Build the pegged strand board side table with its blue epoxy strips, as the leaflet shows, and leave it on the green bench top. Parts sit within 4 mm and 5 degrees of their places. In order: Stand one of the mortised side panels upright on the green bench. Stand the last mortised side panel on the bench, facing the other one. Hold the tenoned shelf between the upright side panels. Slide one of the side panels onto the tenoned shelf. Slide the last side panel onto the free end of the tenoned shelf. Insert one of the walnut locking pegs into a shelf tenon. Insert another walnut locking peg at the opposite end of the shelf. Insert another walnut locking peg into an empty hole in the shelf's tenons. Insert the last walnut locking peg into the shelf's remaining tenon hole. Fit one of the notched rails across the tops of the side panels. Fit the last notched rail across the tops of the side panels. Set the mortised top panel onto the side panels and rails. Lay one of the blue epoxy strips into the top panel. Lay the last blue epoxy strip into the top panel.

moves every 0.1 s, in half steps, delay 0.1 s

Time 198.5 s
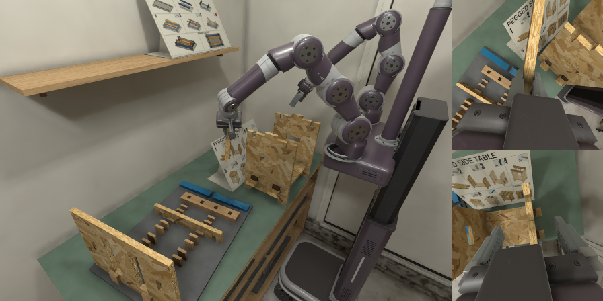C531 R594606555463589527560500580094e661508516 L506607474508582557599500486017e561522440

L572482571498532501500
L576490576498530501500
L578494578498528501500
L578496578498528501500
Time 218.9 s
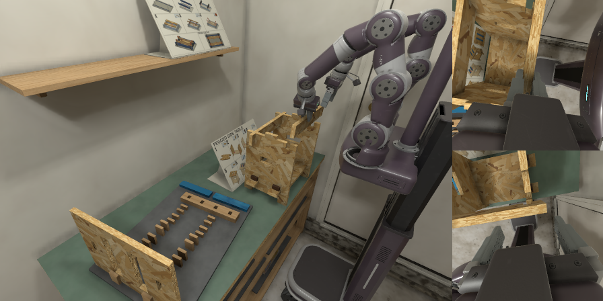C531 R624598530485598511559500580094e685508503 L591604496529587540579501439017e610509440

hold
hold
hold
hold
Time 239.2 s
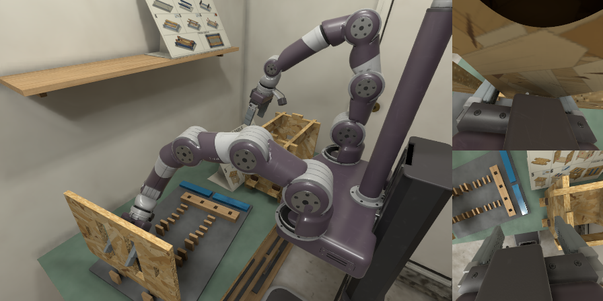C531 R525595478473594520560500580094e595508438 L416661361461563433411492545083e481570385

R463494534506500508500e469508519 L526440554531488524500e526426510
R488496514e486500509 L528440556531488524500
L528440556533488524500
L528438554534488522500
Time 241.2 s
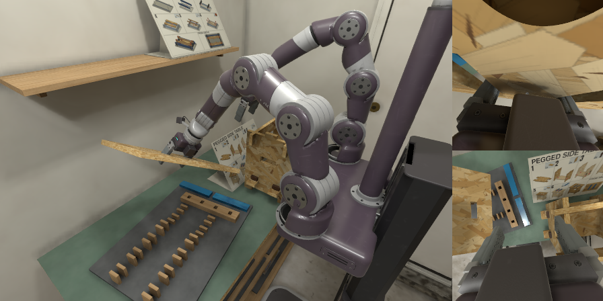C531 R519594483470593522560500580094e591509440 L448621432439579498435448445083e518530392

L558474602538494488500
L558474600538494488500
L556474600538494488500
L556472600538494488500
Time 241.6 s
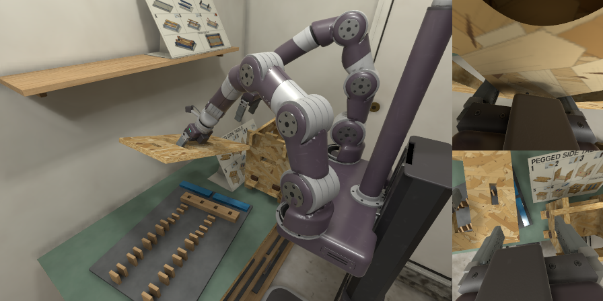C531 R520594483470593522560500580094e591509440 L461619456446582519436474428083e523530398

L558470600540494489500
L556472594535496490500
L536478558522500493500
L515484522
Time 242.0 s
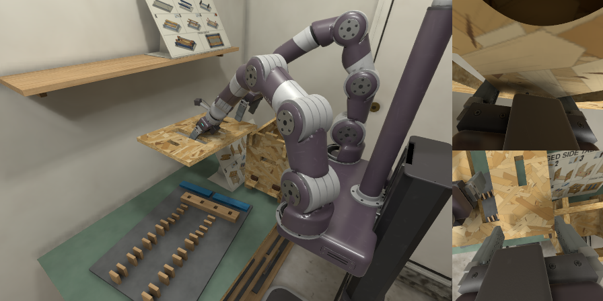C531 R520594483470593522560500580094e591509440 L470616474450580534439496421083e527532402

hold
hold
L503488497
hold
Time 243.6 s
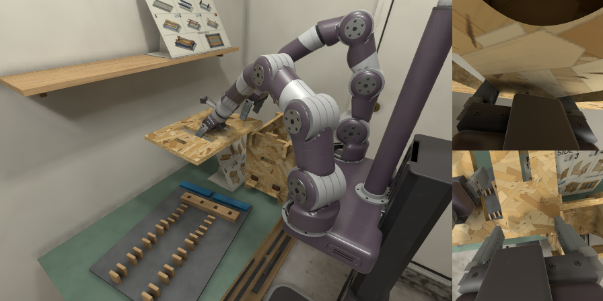C531 R529594486470593523560500580094e601508444 L479615479450579536439497421083e537531406

B477455500
B474450500
B472445500
B469442500
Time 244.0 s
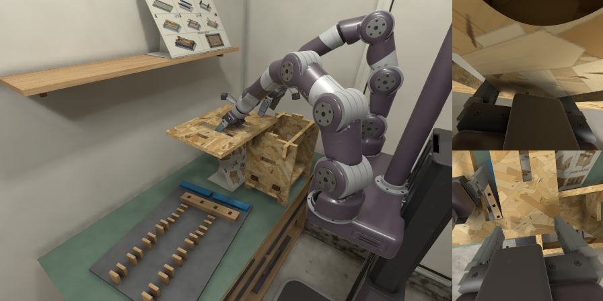C531 R550594497470593522560500580094e622508454 L500615489450579536439497421083e557532416

B468439499
B468438499
B467436500
B467437500
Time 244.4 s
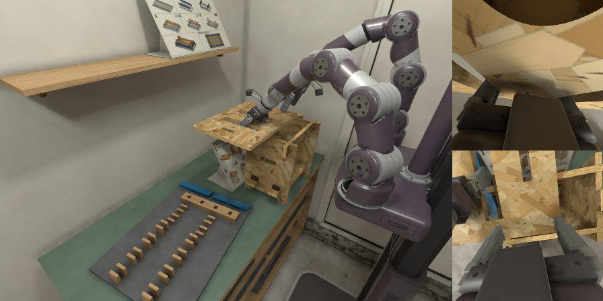C531 R574594508470593522560500580094e642508464 L525615501450579536439497421083e577532426

B469440500
B470442500
B472446500
B474451500
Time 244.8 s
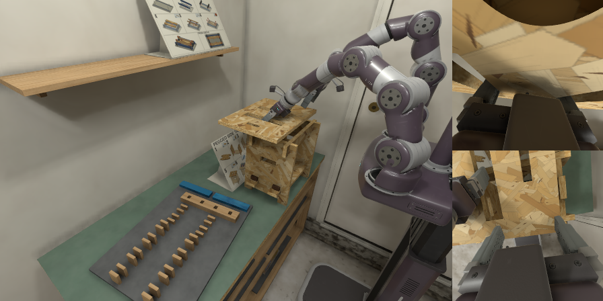C531 R603594523470593522560500580094e674509480 L554615515450579536439497421083e610532442

B477456500
B480463500
B484469499
B488477500
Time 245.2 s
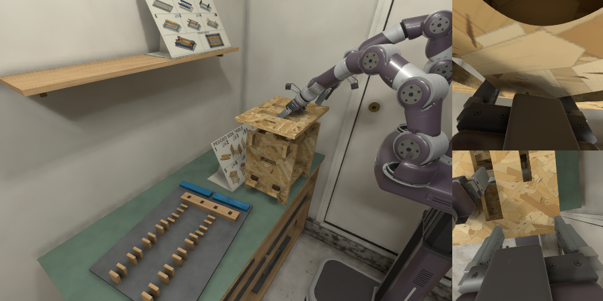C531 R621594531470593522560500580094e691509488 L571615523450579536439497421083e627532450

B492485500
B496493500
hold
hold
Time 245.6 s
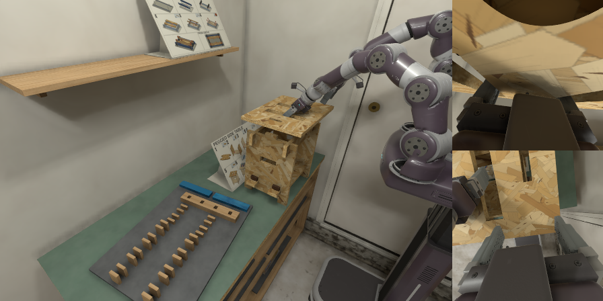C531 R625594533470593522560500580094e695509490 L575615525450579536439497421083e631532452

hold
hold
hold
R508516500e498516501 L511514498e499520504
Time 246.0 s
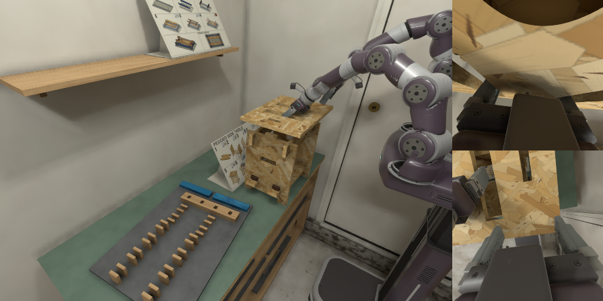C531 R624594532470593522560500580094e695509490 L574615525450579536439497421083e631532452

R506532499 L511532498
R502526500 L507528496500502500500
R500506500
hold
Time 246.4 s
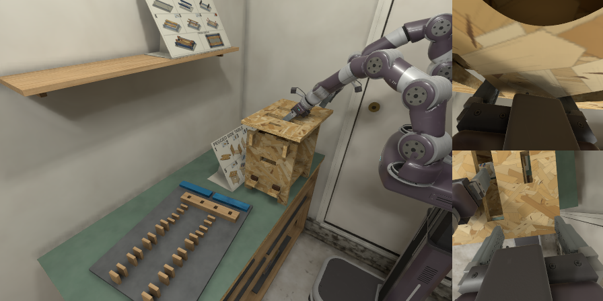C531 R624599533470593522560500580094e694511490 L575621525450579536438497422083e631536452

hold
hold
hold
L503494497
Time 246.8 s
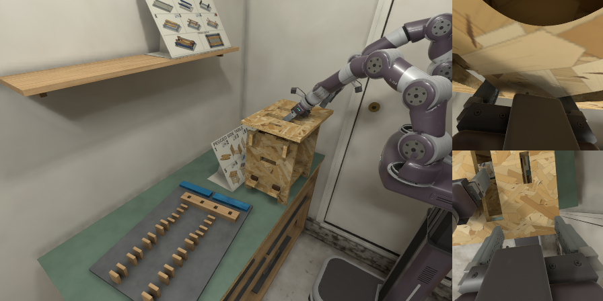C531 R625599533470593522560500580094e694511490 L575620525450579536438497422083e631536452

L501494496
L501494494
hold
hold
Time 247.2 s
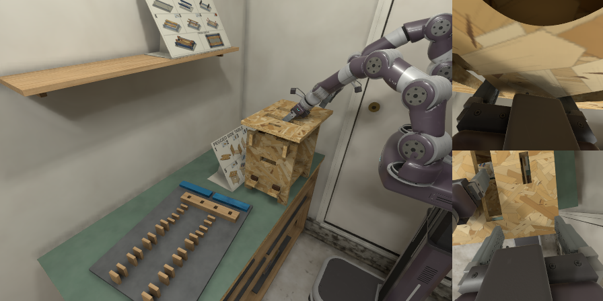C531 R625599533470593522560500580094e694511490 L575621525450579536438497422083e631536453

hold
L500496492
L493500488501498502500
L489502485
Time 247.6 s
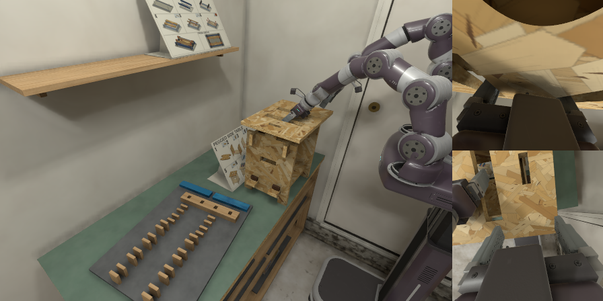C531 R625599533470593522560500580094e694511490 L574622524450578536438497421083e630536452

L491500486
L497498487
L500494492500498502500
hold
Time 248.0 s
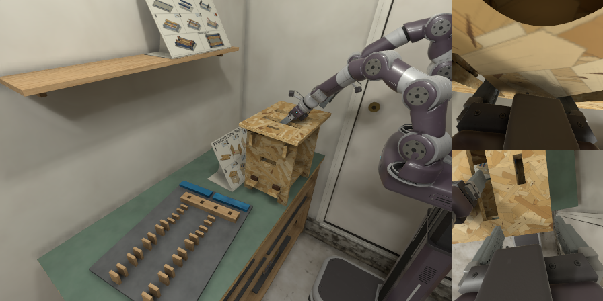C531 R625599533470593522560500580094e694511490 L572623522449578536439496421083e630537452

hold
R503498497 L503498495507500504500
L503504495513498507500
L508508494509500506500
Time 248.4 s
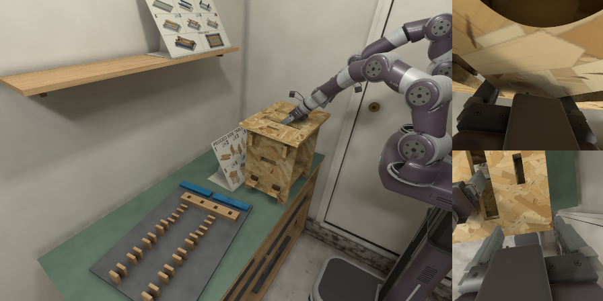C531 R625599533470593522560500580094e694511490 L572624523446574539440498420083e631540450

L508506494503500503500
L505504495
L503502497
L502502499502502499500
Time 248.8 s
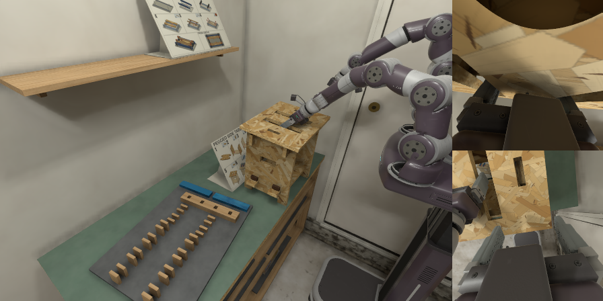C531 R625599533470593522560500580094e694511490 L572626522444573540440498420083e631543450

L502502499
L502502499
L500502500
L498502501
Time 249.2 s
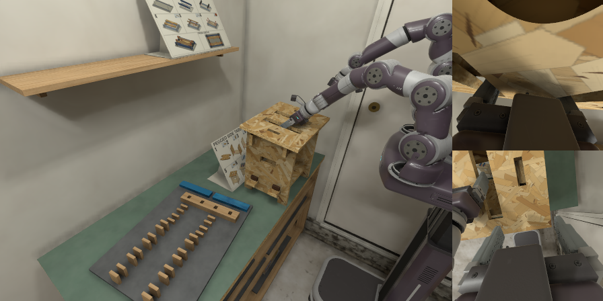C531 R625599533470593522560500580094e694511490 L572627522444572540440498420083e631544450

L495504503
hold
L500506498501500494500
L503508497500502492500
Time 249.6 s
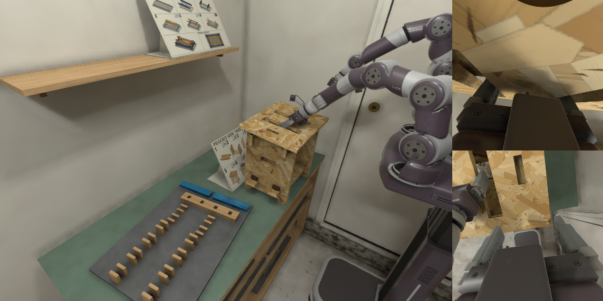C531 R625599533470593522560500580094e694511491 L571627523444572540440498420083e630544451

L505510495498502489500
L505510495
hold
hold
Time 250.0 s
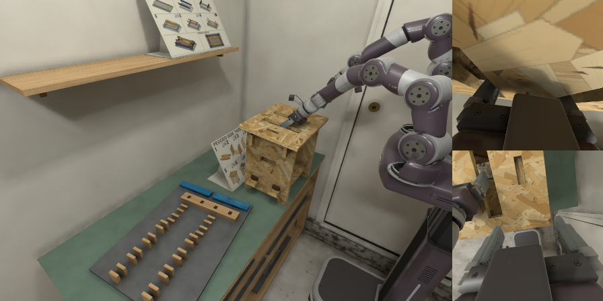C531 R625599533470593522561500580094e694511491 L571628523446575537440497420083e629542452

hold
L505498497503502495500
L505490497
L505480495501502494500
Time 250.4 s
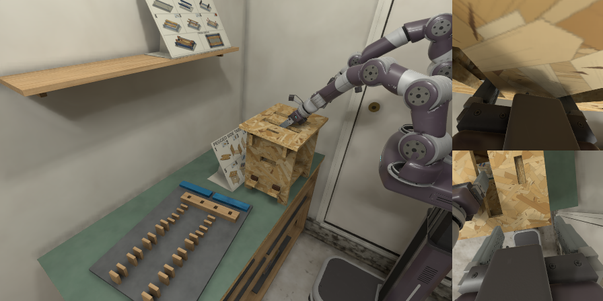C531 R625599533470593522560500580094e694511490 L571628523446576537440496420083e629542453

L505470495
L503464497500502500500
L503466495498500501500
L505478497
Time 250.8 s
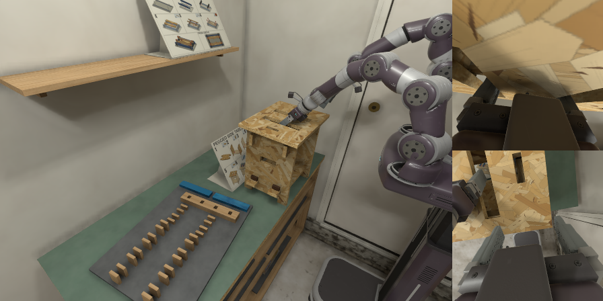C531 R625599533470593522561500580094e694511490 L572623522448578536440497420083e629537452

L502488499
hold
hold
L508498494505500503500
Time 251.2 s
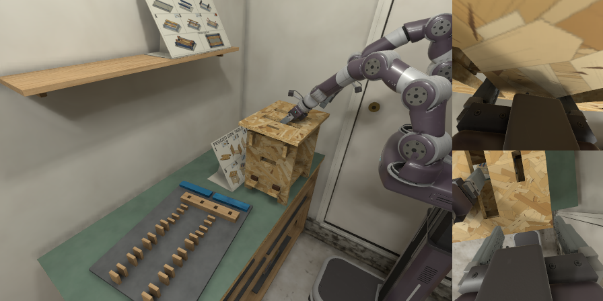C531 R625599533470593522560500580094e694511490 L571623523448578536440497420083e629537452

L513506491509502504500
L513510491
L508506492502500500500
L505504495
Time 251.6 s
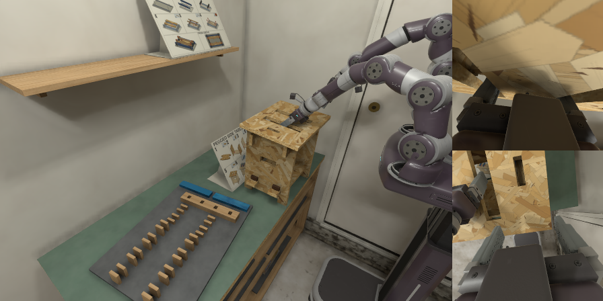C531 R625599533470593522560500580094e694511490 L573625522447575540439499421083e630540450

L503504497502500499500
L502502499
L502502499
L500500498
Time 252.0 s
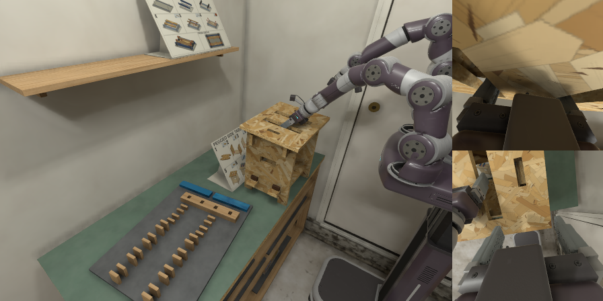C531 R625599533470593522560500580094e694511490 L572627522446574540440499420083e630541450

L500502500
L498502501
L495502503
L496502501
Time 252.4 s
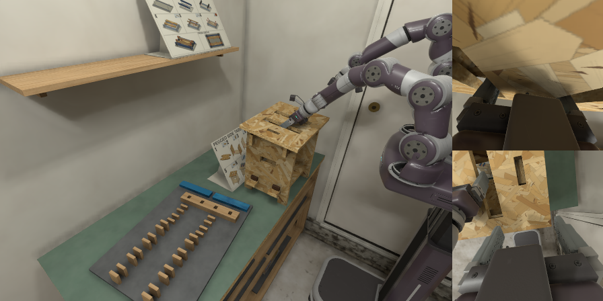C531 R625599533470593522560500580094e694511491 L572627523446574540439499420083e630542451

L498502500
L500500498501500496500
L502492499
L505492495500502498500
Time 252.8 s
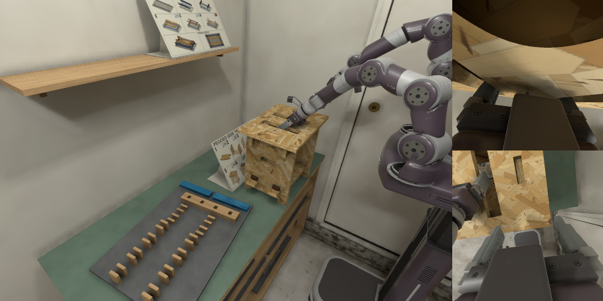C531 R625599533470593522561500580094e694511490 L571629524448575540440501420083e629542452

L508496494497502495500
hold
hold
hold
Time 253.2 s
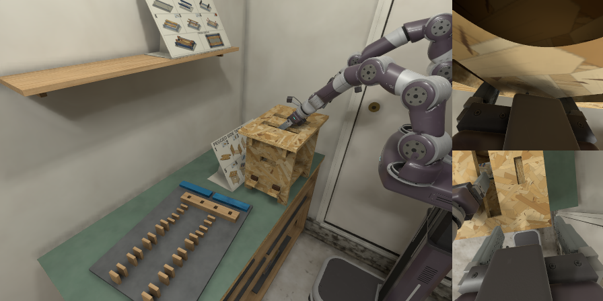C531 R624599533470593522561500580094e694511490 L571630523450577539439501421083e628541453

hold
L505498495499500498500
L505504497497502495500
L505510497
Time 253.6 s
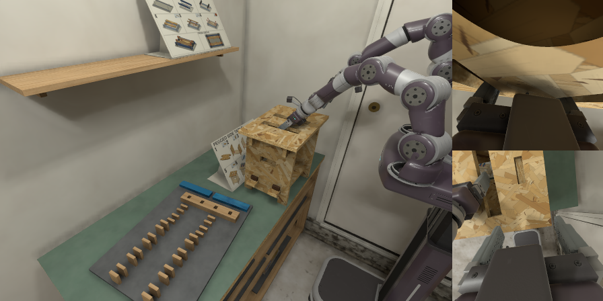C531 R625599533470593522561500580094e694511490 L571630523450578537439499420083e627542454

L505510497
hold
hold
L503506497501500496511
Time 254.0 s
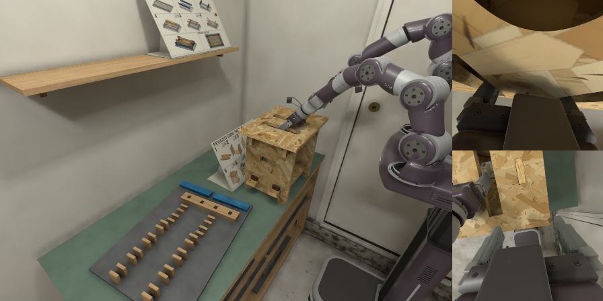C531 R625599533470593522560500580094e694511490 L571631523450578537439498421083e627542455

L501502496500500500500
L501498496
hold
hold
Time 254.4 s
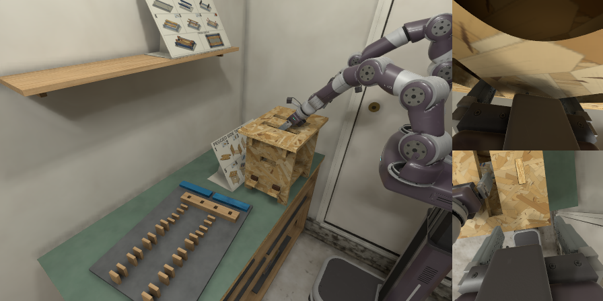C531 R625599533470593522560500580094e694511490 L571631523449578537439498421094e627542455

hold
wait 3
R515462516510502511500 L508466494
R529424534520506521500 L515434487
R538406540523510526500 L521418482
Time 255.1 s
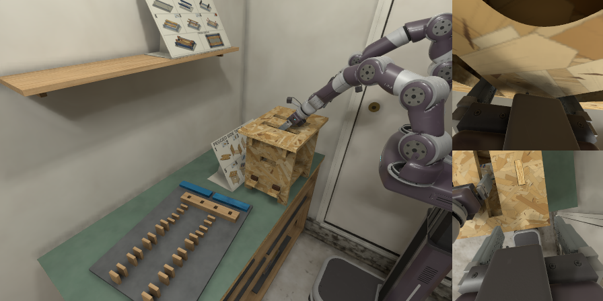C531 R625596535468591525561500579094e697510489 L571629523450578537439498421094e628540454

R538406540523510526500e565484462 L519422480497502503500e510470486
R535408541523510524500 L510442476490512508500
R533408543525510524500 L501460469481522512500
R533410543525510524500 L495476462473530516500
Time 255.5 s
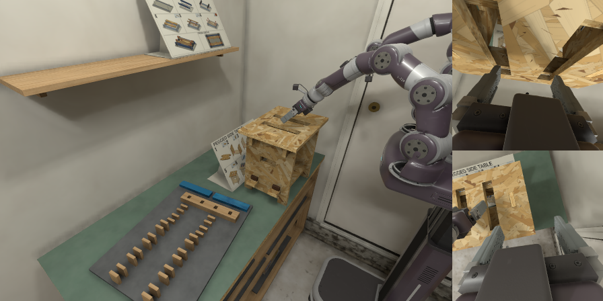C531 R634575544452576543567499574094e714507479 L575613518449578536435492425094e632529446

R535406543525510524500 L494484457469534519500
R537406542523510524500 L494486457466536521500
R538412538521508524500 L494486457466536521500
R525444524515506516500 L494486457468536521500
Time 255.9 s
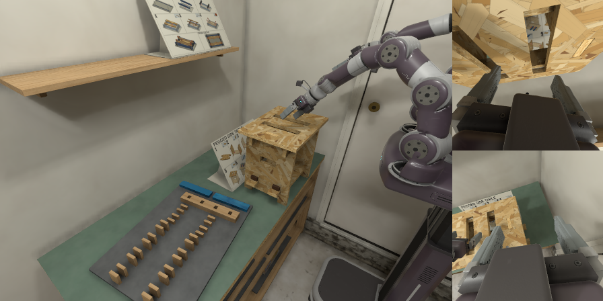C531 R641555553443558558572500570094e721508470 L574609510447579531421467448094e633524442

L494488457469536519500
L493488459467536519500
L493490459465538518500
L494492457465538518500
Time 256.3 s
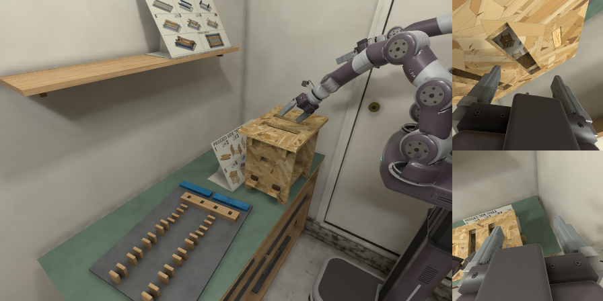C531 R643551556442553562573500568094e721508469 L573607501444579527417447482094e635520437

R502498499 L496492458467536519500
L497494460467536519500
L499494461465536516500
L499496461463536516500
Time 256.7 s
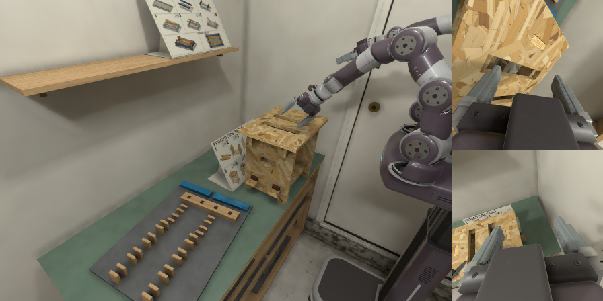C531 R643551556442553562573500568094e721508469 L572606493441578523425437520094e636518433

L497500462464536514500
L497500462464536514500
L499502463464536514500
L501502463464534514500
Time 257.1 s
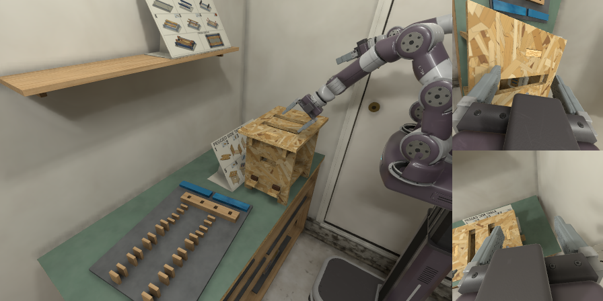C531 R643551556442553562573500568094e721508469 L571606485439577518441441555094e637516431

L501502463462534513500
L501504463462536512500
L501504463464536512500
L499502463464534514500
